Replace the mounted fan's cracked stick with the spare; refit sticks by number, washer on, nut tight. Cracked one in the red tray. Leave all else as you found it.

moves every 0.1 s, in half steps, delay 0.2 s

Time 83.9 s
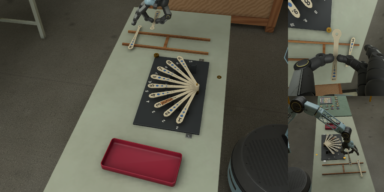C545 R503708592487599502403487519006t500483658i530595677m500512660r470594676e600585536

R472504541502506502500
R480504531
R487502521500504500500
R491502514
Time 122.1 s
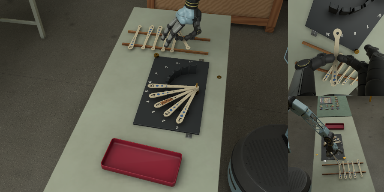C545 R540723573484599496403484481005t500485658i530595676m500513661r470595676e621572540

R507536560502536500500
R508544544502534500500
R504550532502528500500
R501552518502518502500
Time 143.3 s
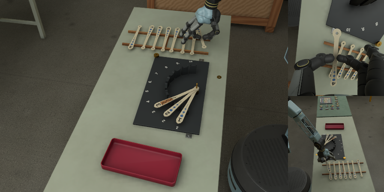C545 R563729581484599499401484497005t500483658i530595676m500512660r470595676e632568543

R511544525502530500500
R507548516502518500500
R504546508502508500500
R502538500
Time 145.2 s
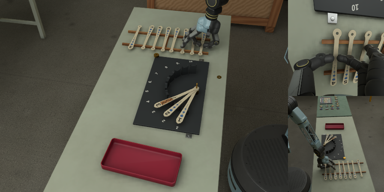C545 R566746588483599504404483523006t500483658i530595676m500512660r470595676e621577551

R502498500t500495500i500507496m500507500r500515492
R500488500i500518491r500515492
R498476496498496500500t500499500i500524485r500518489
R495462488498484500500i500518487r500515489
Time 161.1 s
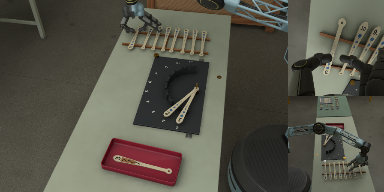C545 R481738617508600500600492496020t500477658i530625657m500521660r470625657e563649544

R499520520500518500500
R499514512500510500500
R500514506500506500500
R500508502
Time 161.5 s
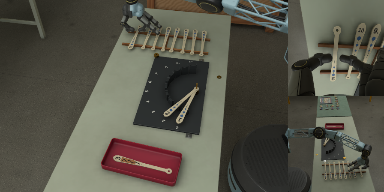C545 R480742622508600498597492478020t500477658i530625657m500521660r470625657e564656551

hold
R500500500
hold
hold
hold
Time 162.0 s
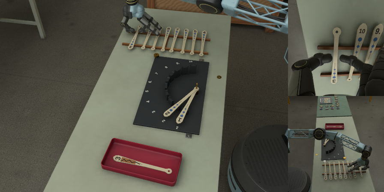C545 R480743623507600498597492476020t500477658i530625657m500521660r470625657e564659552

R502508500t500503500m500497500
R504516502t500505500m500495500
R502514502m500495500
Rt500504500m500495500
Rt500504500m500495500
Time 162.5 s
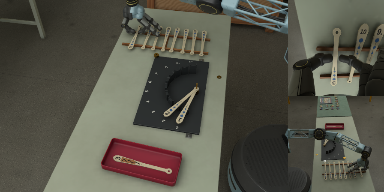C545 R481745623507600498597492476013t500480658i530625657m500517660r470625657e564659552

R502500500m500495500
Rt500504500m500495500
Rt500500499m500498499r500499501
R500492500t500502498i500495504m500495497r500496503
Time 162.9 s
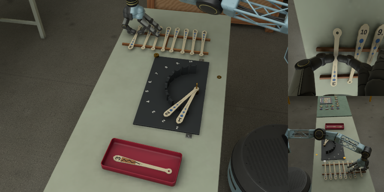C545 R481745623507600498597492476006t500483659i530625657m500513661r470625657e564659552

R500482500i500493506m500495496r500494506
R500472500t500504498i500493506m500494497r500493506
R500472500i500492506m500493497r500492506
R500482500t500505497i500492506m500492496r500492506
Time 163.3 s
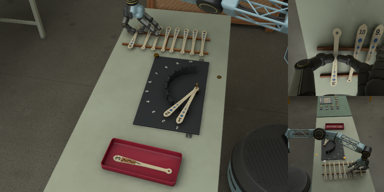C545 R481743623507600498597492476005t500483658i530620661m500512660r470620661e564658552

Ri500492506r500492506
Ri500492505r500492505
Ri500492505r500492505
Ri500493504r500494504
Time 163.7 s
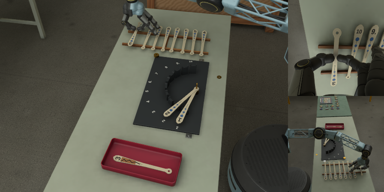C545 R481740623507600498597492476005t500484658i530610668m500512661r470611668e565656552

R502492496500494500500t500504498i500493504r500493504
R502484490500486500500r500496502
R505474482500470500500
R507470478500454500500i500497501r500498501
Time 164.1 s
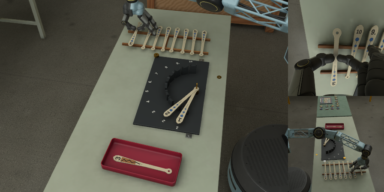C545 R481739623508600498597492479005t500484658i530601674m500512661r470602674e565656552

R511472475500446500500
R511478473500442498500i500497501r500497501
R511482471500440498500i500497501
R514484467500440498500
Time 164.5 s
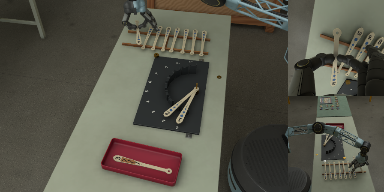C545 R483734618507600501599493512005t500484658i530597675m500512661r470599675e564646545

R516482465502440500500m500491495r500497501
R516484461502440500500
R518484457500440498500
R520486455500440498500
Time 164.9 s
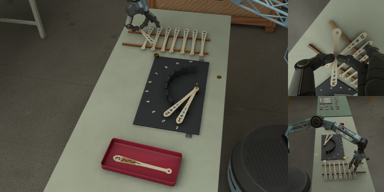C545 R486731611506600505584492554005t500484658i530595676m500512661r470596676e565634536

R520486453500440498500e518442457
R520486449500440498500
R521488447500440498500
R523488445500440498500
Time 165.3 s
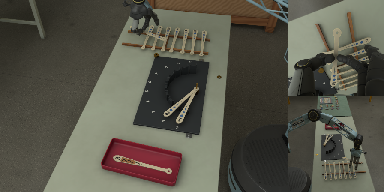C545 R490728601505600508552491585005t500484658i530595676m500512661r470595676e569620528

R527488445502440500500
R525490443500440500500
R525490439500440500500
R525492441500440498500
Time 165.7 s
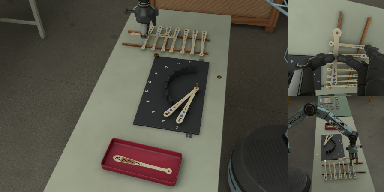C545 R494726590500599510511490599005t500484658i530595676m500512661r470595676e575607521

R527492437500440498500
R529492437500440500500
R529494437500440500500
R529494437500440500500
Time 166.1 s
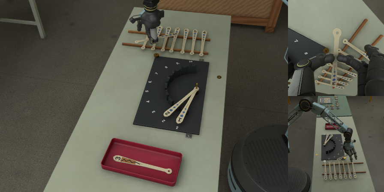C545 R500725577496599510467489594005t500484658i530595676m500512661r470595676e583596517

R527496435500440500500
R527494435500440500500
R527494435498440500500t500504499m500491494
R527496435498440500500
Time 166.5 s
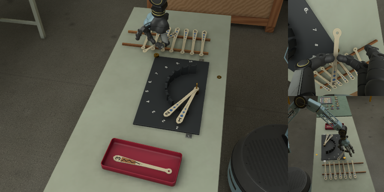C545 R505724563491599509429487570005t500484658i530595676m500512661r470595676e592586516

R529498435500440500500
R527498435500440500500
R527498435498440500500
R527500439498440500500
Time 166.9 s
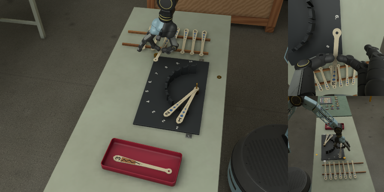C545 R511723549488599505406487532005t500483659i530595676m500512660r470595676e600579517

R527500439498440500500
R525500437498440500500
R525500441498440500500
R525500443498440500500
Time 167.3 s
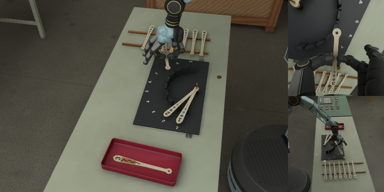C545 R517723536487599499402487488005t500483659i530595676m500512660r470595676e606575520

R525502443498440500500
R521502445498440502500
R521502447498440500500
R520502449498440500500
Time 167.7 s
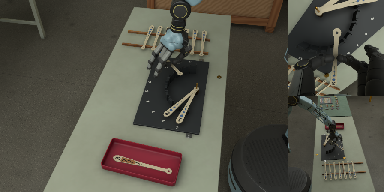C545 R522723523488599493416486447005t500483659i530595676m500512660r470595676e610573523

R520504451498440500500
R520506453496440500500
R518504457496440500500
R516504461498442500500
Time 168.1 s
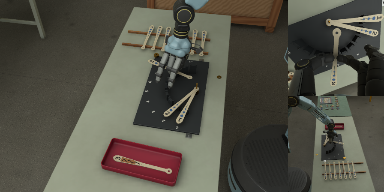C545 R526724513492599488448486416005t500483659i530595676m500512660r470595676e611573527

R514504463498440500500
R514506465498440500500
R512508469498440500500
R509508470498442500500
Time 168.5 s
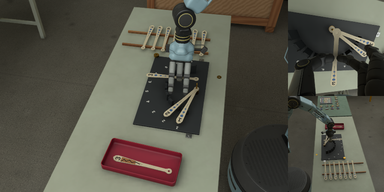C545 R530725504498599485489485402005t500483659i530595676m500512660r470595676e610575531

R509506474498446500500
R509506478498450500500
R507508480498460500500
R505512484498470500500
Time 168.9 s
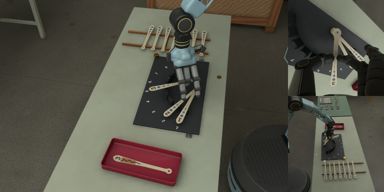C545 R532727498505599485530484406005t500483659i530595676m500512660r470595676e607579535

R504514490498482498500
R502514494500490500500
R500512496500496500500
R500510498
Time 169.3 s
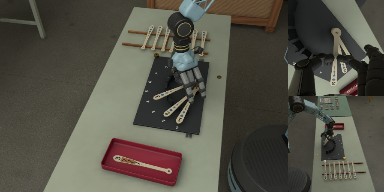C545 R533729496509599485548483414005t500483659i530595676m500512660r470595676e604582537

hold
hold
hold
hold
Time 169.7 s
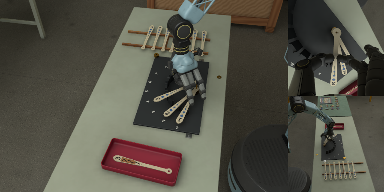C545 R533731495509599485549483414005t500483659i530595676m500512660r470595676e603583537

hold
R502502500
R504504500500498500500
R504506500
R500506500
R500506500
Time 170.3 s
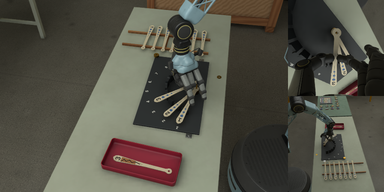C545 R533731495509599485549483415005t500483659i530595676m500512660r470595676e603583537

R500504500
R500502500
hold
hold
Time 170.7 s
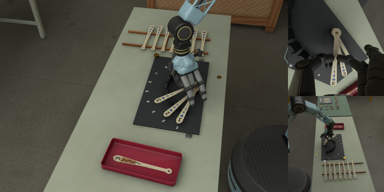C545 R534733495509599485549483415005t500483659i530595676m500512660r470595676e602583537

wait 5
R500500498
R500502498
R500504500
R500506500
R500508500
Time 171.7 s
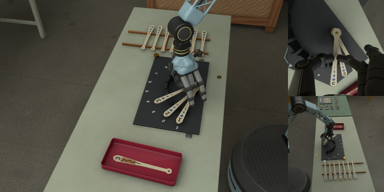C545 R533733495509599485549483415005t500483659i530595676m500512660r470595676e602584537

R500512500
R500516500
R500518500500502500500
R502518500
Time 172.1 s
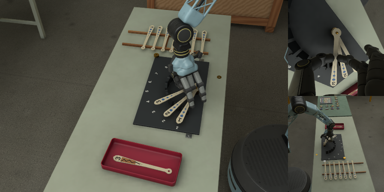C545 R533735495509599485549483415005t500483659i530595676m500512660r470595676e601585537

R502516500
R500512500
R500508500
R500504500
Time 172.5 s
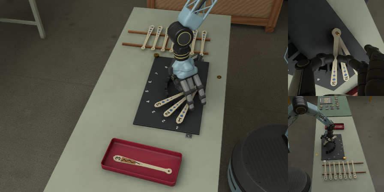C545 R533739495509599485549483414005t500483659i530595676m500512660r470595676e599586537

R500502500
hold
hold
hold
hold
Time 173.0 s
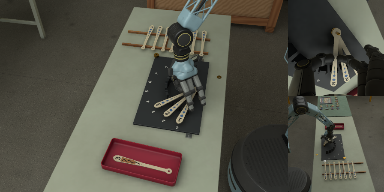C545 R533740495509599485549483414005t500483659i530595676m500512660r470595676e598587538

R500502500t500502499m500496498
Rt500501500m500499500
Rt500499500m500501500
hold
Rt500498500m500502500
R500500502t500498500i500502499m500502500r500502499
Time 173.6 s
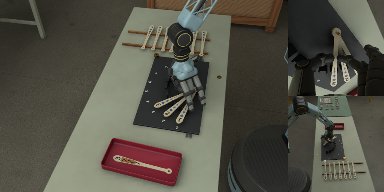C545 R533740495509599485549483414006t500483659i530595676m500512661r470595676e598587538

Rt500495500i500515492m500506500r500515492
R500498502t500495499i500517491m500507499r500517491
R500488500t500497499i500516490m500505500r500516490
R502476502500504500500i500515489r500515489
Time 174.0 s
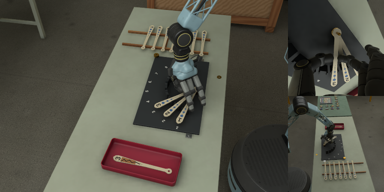C545 R533740495509599485549483414011t500481659i530599674m500515660r470599674e598587538

R503466512500514500500i500513490m500501500r500513490
R509464524500528500500
R514468541502544500500
R520472551502554500500r500502498
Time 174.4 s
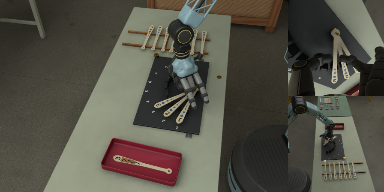C545 R534736496508599485545483412019t500478658i530620661m500520660r470620661e601584538

R523476565500560500500i500501499
R528480577500560500500
R532482588500560500500
R534486592502560500500
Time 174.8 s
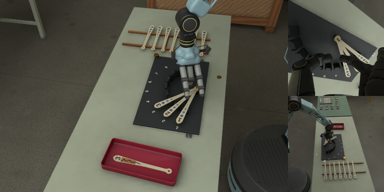C545 R537730506502599484510484402019t500478658i530624658m500520660r470624657e611577537

R535490600502560498500
R537494602502558498500
R537498604500558500500
R539500604502556500500
